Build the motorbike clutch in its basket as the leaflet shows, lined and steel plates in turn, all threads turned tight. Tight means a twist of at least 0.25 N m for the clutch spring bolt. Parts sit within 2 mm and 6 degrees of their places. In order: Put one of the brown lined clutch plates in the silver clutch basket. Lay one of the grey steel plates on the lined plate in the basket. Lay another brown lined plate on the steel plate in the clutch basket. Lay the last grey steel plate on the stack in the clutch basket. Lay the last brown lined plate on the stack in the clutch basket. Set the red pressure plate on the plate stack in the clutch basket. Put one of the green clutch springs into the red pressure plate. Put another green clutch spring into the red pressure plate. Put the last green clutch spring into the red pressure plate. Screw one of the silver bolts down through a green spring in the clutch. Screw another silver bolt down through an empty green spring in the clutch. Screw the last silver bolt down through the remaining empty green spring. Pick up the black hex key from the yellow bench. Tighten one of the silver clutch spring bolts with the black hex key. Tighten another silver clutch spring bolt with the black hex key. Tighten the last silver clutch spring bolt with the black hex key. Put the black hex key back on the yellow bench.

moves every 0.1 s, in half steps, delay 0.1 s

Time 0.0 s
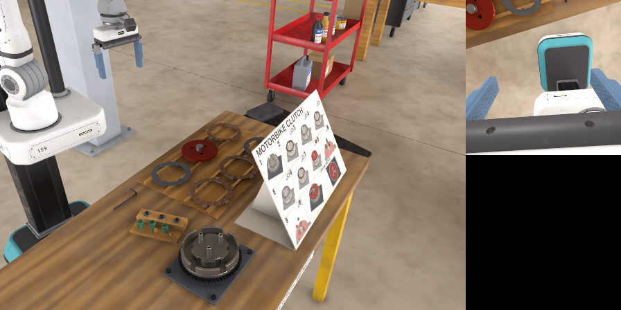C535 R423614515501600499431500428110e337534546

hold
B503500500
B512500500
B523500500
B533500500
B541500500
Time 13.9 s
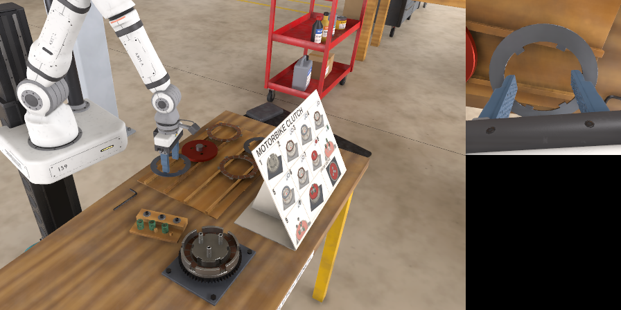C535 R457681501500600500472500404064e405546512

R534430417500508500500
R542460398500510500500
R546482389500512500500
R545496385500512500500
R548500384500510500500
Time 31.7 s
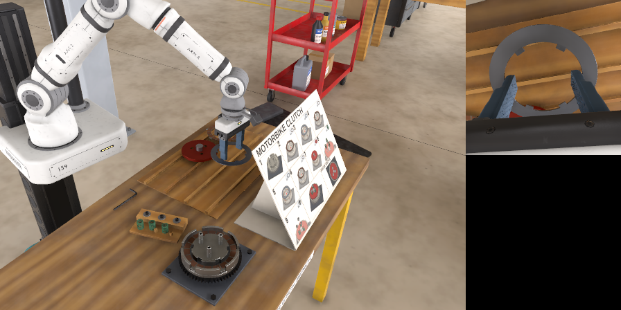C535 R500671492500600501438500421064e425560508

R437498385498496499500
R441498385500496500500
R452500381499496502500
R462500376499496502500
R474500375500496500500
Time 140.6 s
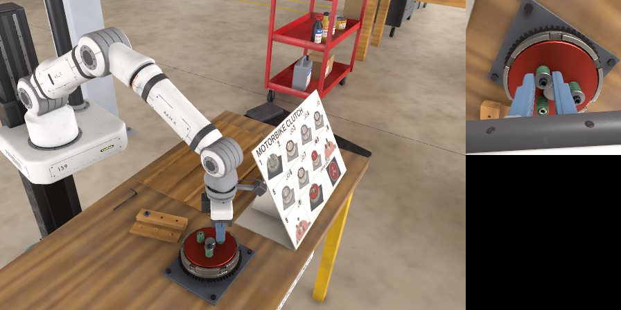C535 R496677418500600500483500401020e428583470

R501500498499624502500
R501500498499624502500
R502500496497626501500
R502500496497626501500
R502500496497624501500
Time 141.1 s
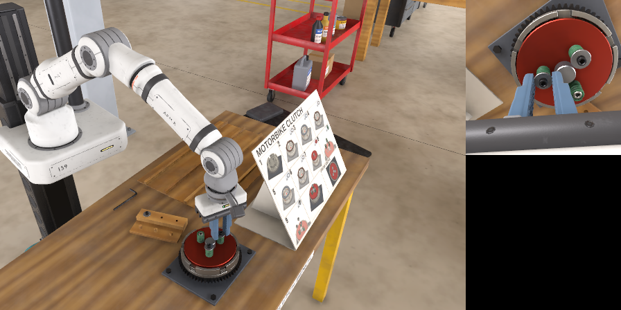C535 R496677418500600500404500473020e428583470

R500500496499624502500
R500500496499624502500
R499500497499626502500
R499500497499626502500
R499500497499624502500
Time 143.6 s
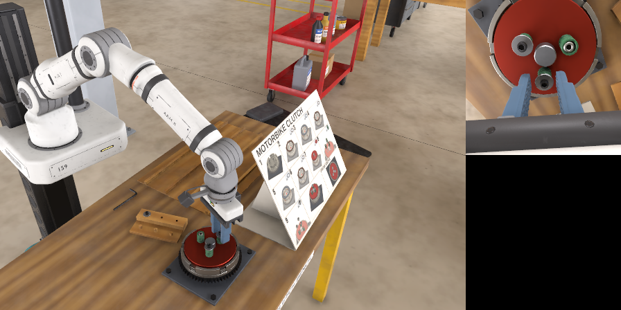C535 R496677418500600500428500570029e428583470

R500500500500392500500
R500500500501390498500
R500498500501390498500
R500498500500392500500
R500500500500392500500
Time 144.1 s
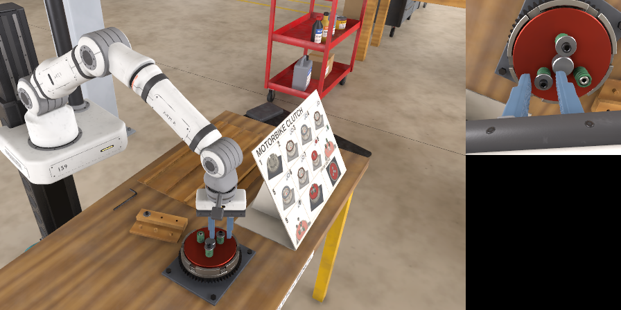C535 R496677418500600500402500479029e428583470

R499500502500394500471
R498500499500426500500
R500500500500468500500
R500500500
hold
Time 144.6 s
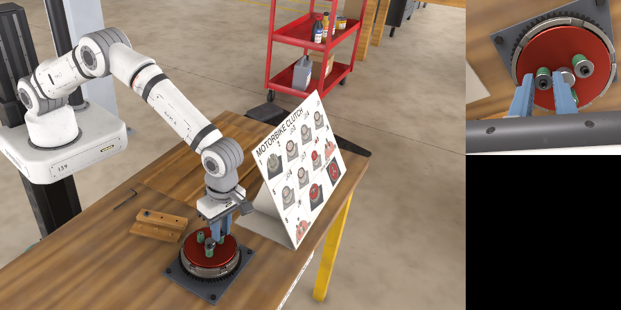C535 R497677418500600500426500432021e428583470

hold
R498500499500504500500
R498500499500536500500
R498500499500576500500
R498500499500602500500
R498500499500608500500
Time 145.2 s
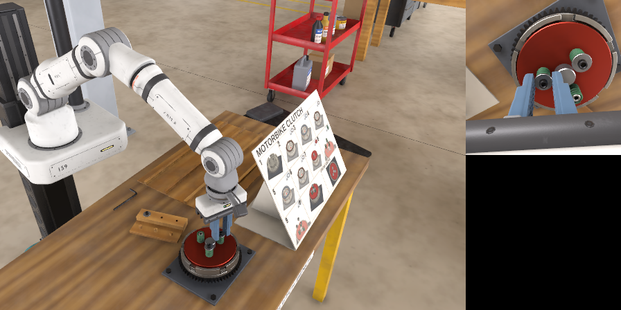C535 R497677418500600500407500462020e428583470

R500500500499608502500
R500500500499608502500
R500500500499608502500
R500500500500608500500
R500500500500608500500
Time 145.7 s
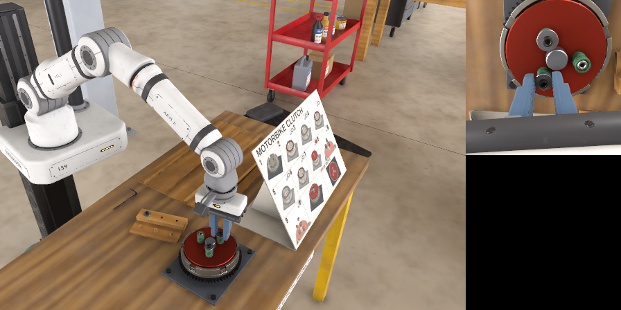C535 R496677418500600500417500556020e428583470

R500500500500608500500
R501500498499608502500
R503500499499608502500
R503500499500608500500
R503500499500606500500
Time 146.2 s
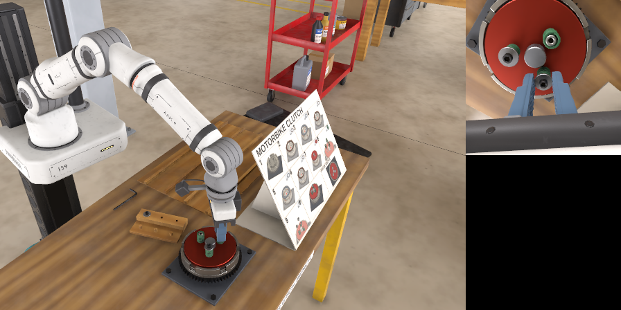C535 R496677418500600500499500600020e428583470

R501500498500574500500
R501500498498534499500
R502500496498508499500
hold
hold
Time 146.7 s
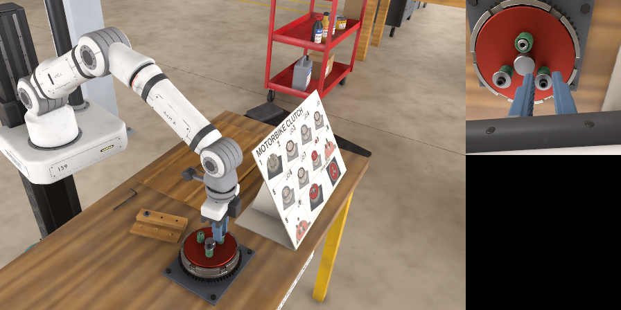C535 R496677418500600500541500591020e428583470

R500500500500500500500
hold
hold
hold
R500500500500500500510
R500500500500500500509
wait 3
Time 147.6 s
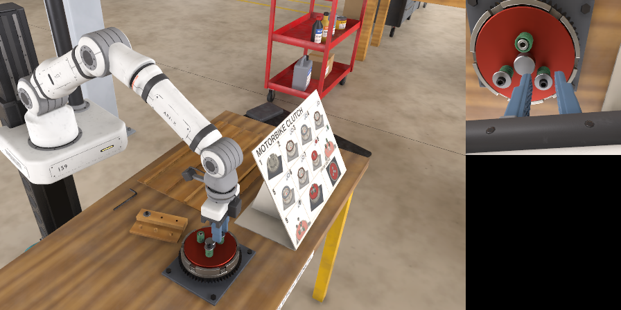C535 R496677418500600500541500591029e428583470

R497486501500496500500
R495466502500490500491
R480458511498470499500
R461470525500442500500
R449484535500420500500
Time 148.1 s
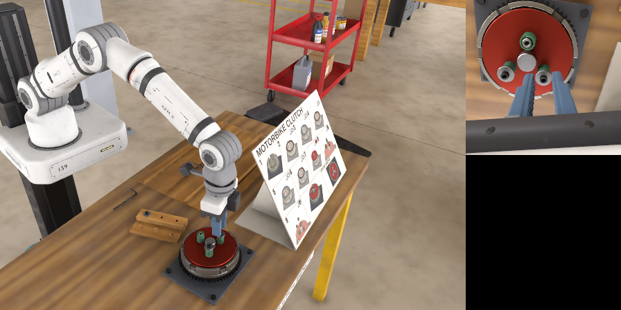C535 R494671420500600500527500596020e424576473

R444494537501412498500
R443496539501410498500
R441498538502408501500
R443498539502408501500
R443500539500410500500
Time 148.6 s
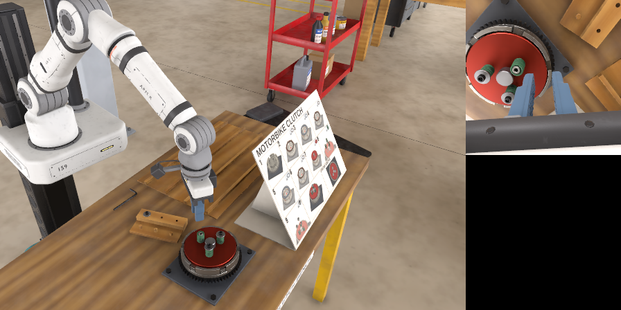C535 R479670430500600500449500586020e415563479

R441498538500410500500
R441498538500410500500
R444500537502410501500
R444500537502410501500
R443500539500408500500
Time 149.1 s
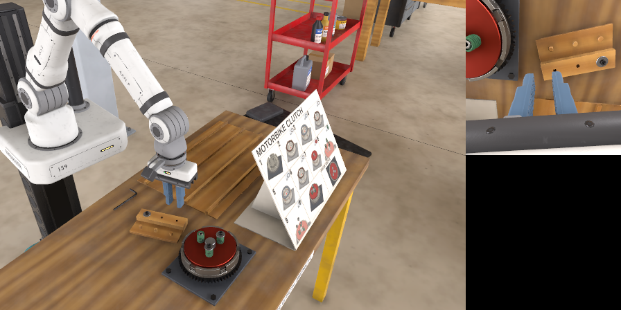C535 R464670440500600500402500522020e406553486

R441500538500408500500
R441508538500410500500
R444520537502410501500
R449544535502418501500
R455572529500430500500
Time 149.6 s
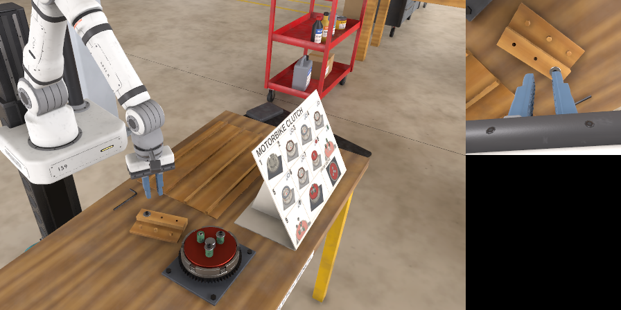C535 R449673450500600500417500444020e399548491

R470580520500452500500
R485566509500476500500
R497540503
R499516502
hold
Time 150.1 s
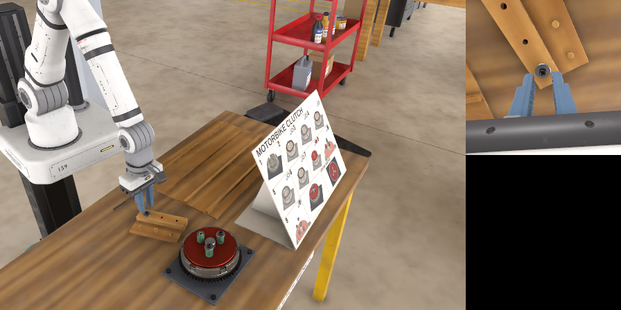C535 R444689453500600500437500422020e404552486

hold
R500502500
R500512500
R500522500
R500524500
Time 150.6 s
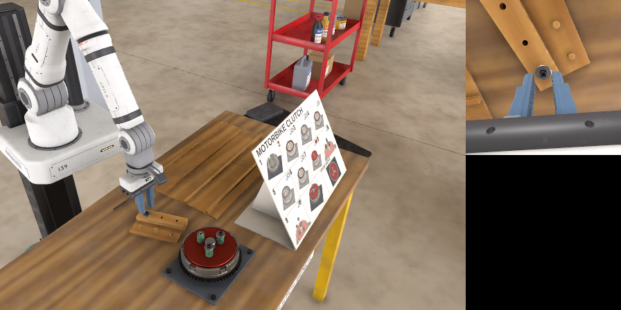C535 R444690454500600500437500422020e406554485

R500518500
R500510500
hold
hold
R500500500500500500480
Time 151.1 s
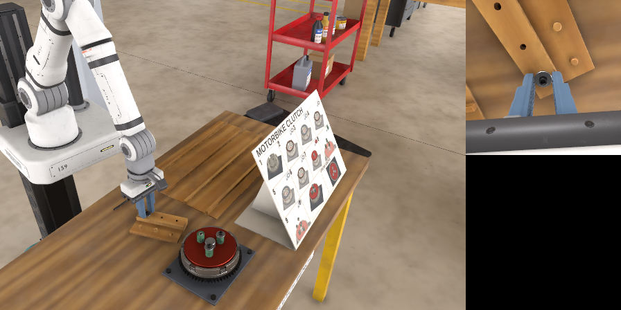C535 R444694453500600500437500422020e407555484

hold
hold
hold
hold
hold
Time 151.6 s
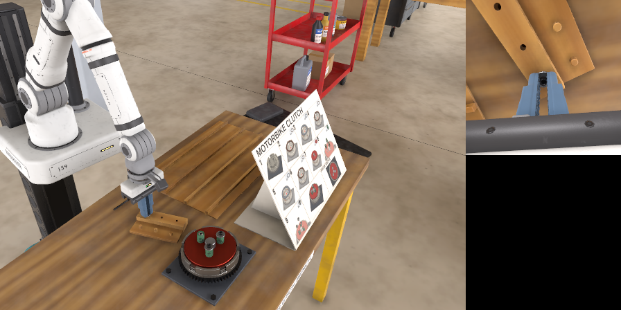C535 R444694453500600500437500422008e407555484

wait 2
R500472500
R500444500500498500500
R504412495500488500500
R513396490500476500500
R526400478502450501500
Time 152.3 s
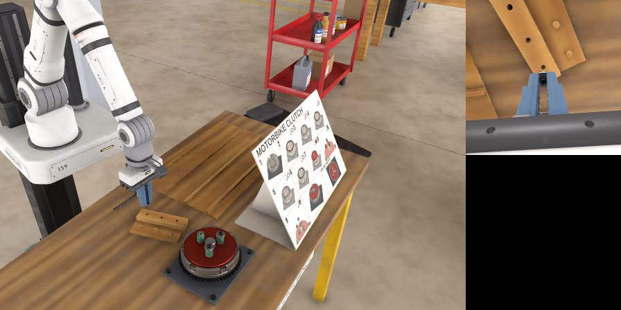C535 R445678452501600500444500417008e399548491

R536422470502424501500
R544456462500410500500
R546484461500408500500
R546498461500406500500
R546500461501406498500
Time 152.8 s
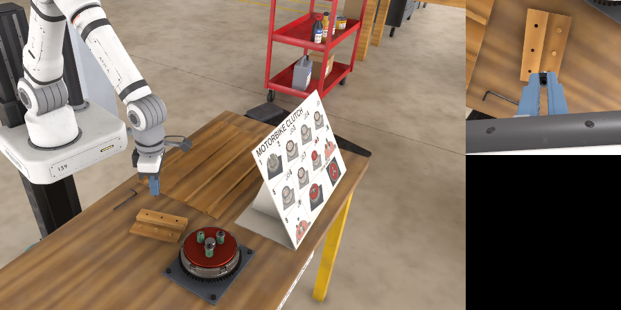C535 R456667443499600500517500401008e400549489

R545500460501406498500
R544500462499406497500
R546500461499406497500
R546500463501406498500
R545500460500406500500
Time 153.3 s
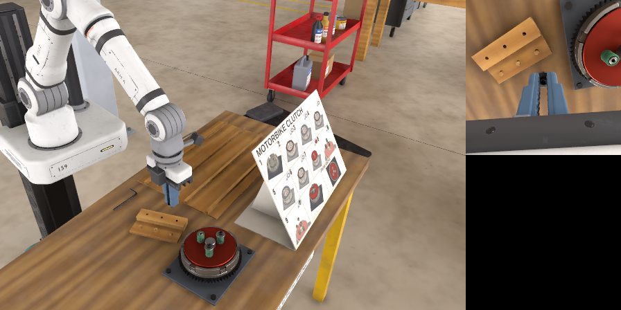C535 R468666433500600501585500448008e408556482

R545500460499406497500
R544500462499406497500
R544500462501408498500
R544504462500410500500
R540510465501416498500
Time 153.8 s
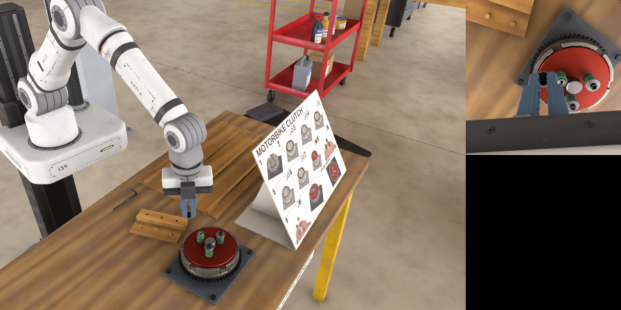C535 R479667423500600500596500528008e416566476

R530518474501434498500
R520524482499458497500
R509522493498480499500
R503512499
hold
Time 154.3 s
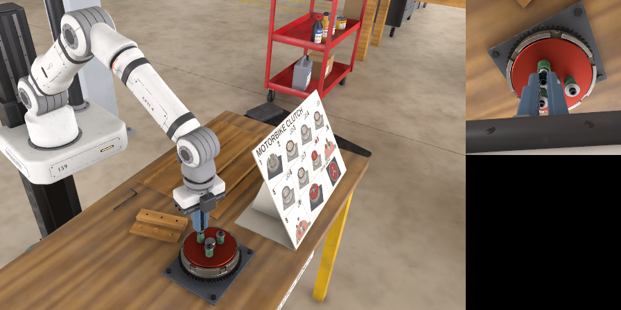C535 R484672419500600500580500559008e420572472

R500502500500500500500
R500500500
hold
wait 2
R500502500
R500506500
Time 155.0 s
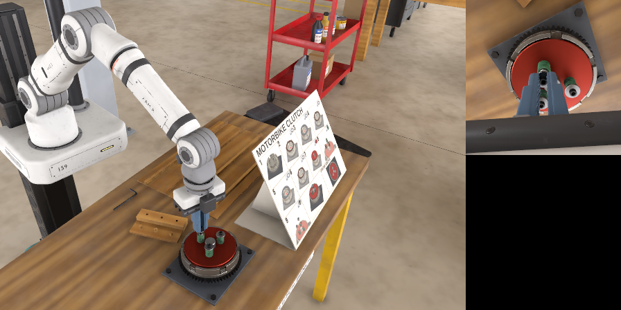C535 R484672419500600500580500559008e420572472

R500510500
R499512502
R499514502
R499518502
R500500500
